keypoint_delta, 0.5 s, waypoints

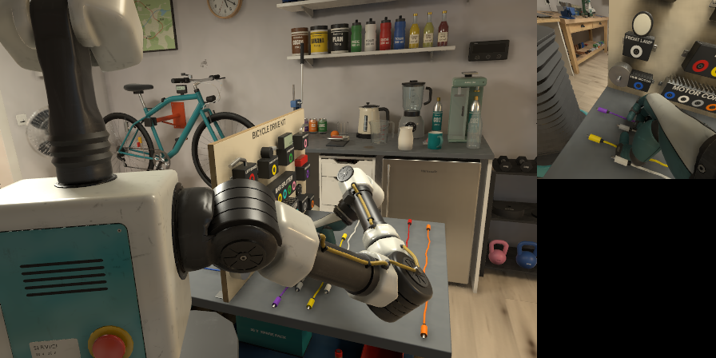R 82 483 852, -22 89 -40, -91 -4 42, 12, tips 17 28 106, 17 66 108, 6 44 74, -10 40 66, -21 39 60. Base. Camera 560, -2 29 96, 100 5 0

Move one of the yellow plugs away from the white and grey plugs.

R511512495502497493510499489t500499500i500499500m500500500l500500500 B500500500
